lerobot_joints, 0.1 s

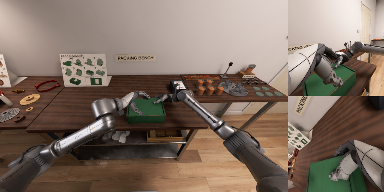R joints 35 36 -31 92 80 -53 75, 690 -89 849, -19 95 -25, 82 2 -58, 64, tips 12 10 135, 24 88 136, 6 93 135, -11 99 131. L joints 30 38 -46 131 23 -47 62, 545 -16 957, 10 -68 -73, -83 35 -44, 79, tips 11 -3 134, 25 -99 135, 7 -99 136, -12 -99 132. Torso joints 679. Base. Camera 138 -2 1385, 75 -2 -66, -3 -100 0
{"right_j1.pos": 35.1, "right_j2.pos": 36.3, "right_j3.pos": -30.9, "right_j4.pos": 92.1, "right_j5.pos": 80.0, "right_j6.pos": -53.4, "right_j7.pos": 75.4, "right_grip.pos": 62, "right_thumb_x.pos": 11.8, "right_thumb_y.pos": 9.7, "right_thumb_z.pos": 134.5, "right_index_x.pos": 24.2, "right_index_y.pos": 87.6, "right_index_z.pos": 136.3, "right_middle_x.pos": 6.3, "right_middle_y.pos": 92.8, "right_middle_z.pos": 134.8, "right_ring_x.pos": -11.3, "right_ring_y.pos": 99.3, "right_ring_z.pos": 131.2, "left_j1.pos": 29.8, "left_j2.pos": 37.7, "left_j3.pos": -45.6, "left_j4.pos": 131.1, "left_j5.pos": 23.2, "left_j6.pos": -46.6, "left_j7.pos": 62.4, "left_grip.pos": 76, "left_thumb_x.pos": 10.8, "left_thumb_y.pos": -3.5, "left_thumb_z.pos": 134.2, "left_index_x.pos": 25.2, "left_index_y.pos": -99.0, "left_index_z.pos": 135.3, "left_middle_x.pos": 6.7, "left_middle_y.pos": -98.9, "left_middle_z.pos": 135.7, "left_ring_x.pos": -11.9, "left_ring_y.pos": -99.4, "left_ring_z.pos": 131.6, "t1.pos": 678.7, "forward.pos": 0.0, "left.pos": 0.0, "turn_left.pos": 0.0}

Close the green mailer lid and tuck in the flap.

{"right_j1.pos": 34.9, "right_j2.pos": 36.1, "right_j3.pos": -31.0, "right_j4.pos": 91.9, "right_j5.pos": 79.7, "right_j6.pos": -53.1, "right_j7.pos": 75.0, "right_grip.pos": 78, "right_thumb_x.pos": 10.8, "right_thumb_y.pos": 1.4, "right_thumb_z.pos": 133.5, "right_index_x.pos": 24.5, "right_index_y.pos": 99.2, "right_index_z.pos": 135.7, "right_middle_x.pos": 6.3, "right_middle_y.pos": 99.7, "right_middle_z.pos": 135.3, "right_ring_x.pos": -11.6, "right_ring_y.pos": 99.2, "right_ring_z.pos": 131.2, "left_j1.pos": 29.9, "left_j2.pos": 37.7, "left_j3.pos": -45.6, "left_j4.pos": 131.0, "left_j5.pos": 23.3, "left_j6.pos": -46.4, "left_j7.pos": 62.4, "left_grip.pos": 77, "left_thumb_x.pos": 11.3, "left_thumb_y.pos": -3.1, "left_thumb_z.pos": 134.2, "left_index_x.pos": 25.2, "left_index_y.pos": -99.2, "left_index_z.pos": 135.3, "left_middle_x.pos": 6.7, "left_middle_y.pos": -99.1, "left_middle_z.pos": 135.7, "left_ring_x.pos": -11.9, "left_ring_y.pos": -99.5, "left_ring_z.pos": 131.6, "t1.pos": 678.7, "forward.pos": -0.1, "left.pos": 0.0, "turn_left.pos": 0.0}
